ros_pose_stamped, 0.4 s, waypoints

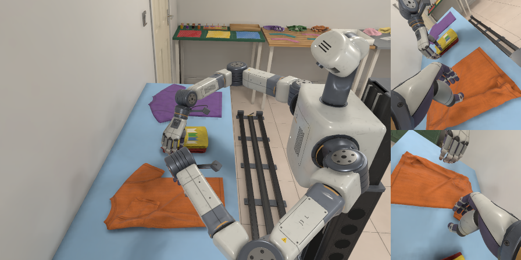R 555 -130 101, 0 1 -100, 40 92 1, 34, tips 15 22 125, 21 71 125, 4 72 125, -13 72 122, -28 74 109. L 495 103 121, 0 1 -100, -7 100 1, 34, tips 15 -23 124, 21 -71 125, 4 -72 126, -13 -72 122, -28 -74 109. Base. Camera 426 797 816, 5 -83 -55, -100 -6 1
right_pose: {position: {x: 0.5548, y: -0.1302, z: 0.1006}, orientation: {x: -0.202, y: -0.979, z: -0.006, w: 0.001}}
right_gripper: {position: 0.0340}
right_thumb: {thumb_x: 0.0149, thumb_y: 0.0224, thumb_z: 0.1245}
right_index: {index_x: 0.0208, index_y: 0.0709, index_z: 0.1252}
right_middle: {middle_x: 0.0040, middle_y: 0.0718, middle_z: 0.1251}
right_ring: {ring_x: -0.0126, ring_y: 0.0717, ring_z: 0.1216}
right_little: {little_x: -0.0279, little_y: 0.0736, little_z: 0.1092}
left_pose: {position: {x: 0.4948, y: 0.1033, z: 0.1214}, orientation: {x: -0.035, y: 0.999, z: 0.007, w: 0.002}}
left_gripper: {position: 0.0335}
left_thumb: {thumb_x: 0.0150, thumb_y: -0.0227, thumb_z: 0.1244}
left_index: {index_x: 0.0210, index_y: -0.0708, index_z: 0.1254}
left_middle: {middle_x: 0.0042, middle_y: -0.0715, middle_z: 0.1256}
left_ring: {ring_x: -0.0126, ring_y: -0.0715, ring_z: 0.1219}
left_little: {little_x: -0.0277, little_y: -0.0737, little_z: 0.1093}
base: {forward: 0.0000, left: 0.0000, turn_left: 0.000}

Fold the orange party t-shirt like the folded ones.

right_pose: {position: {x: 0.6004, y: -0.1336, z: 0.0918}, orientation: {x: -0.214, y: -0.977, z: -0.016, w: -0.002}}
right_gripper: {position: 0.0339}
right_thumb: {thumb_x: 0.0151, thumb_y: 0.0223, thumb_z: 0.1247}
right_index: {index_x: 0.0208, index_y: 0.0707, index_z: 0.1253}
right_middle: {middle_x: 0.0040, middle_y: 0.0716, middle_z: 0.1251}
right_ring: {ring_x: -0.0126, ring_y: 0.0715, ring_z: 0.1216}
right_little: {little_x: -0.0279, little_y: 0.0734, little_z: 0.1092}
left_pose: {position: {x: 0.4438, y: 0.0864, z: 0.1188}, orientation: {x: -0.036, y: 0.999, z: -0.001, w: -0.001}}
left_thumb: {thumb_x: 0.0152, thumb_y: -0.0219, thumb_z: 0.1246}
left_index: {index_x: 0.0210, index_y: -0.0702, index_z: 0.1251}
left_middle: {middle_x: 0.0042, middle_y: -0.0716, middle_z: 0.1256}
left_ring: {ring_x: -0.0125, ring_y: -0.0707, ring_z: 0.1219}
left_little: {little_x: -0.0277, little_y: -0.0738, little_z: 0.1093}
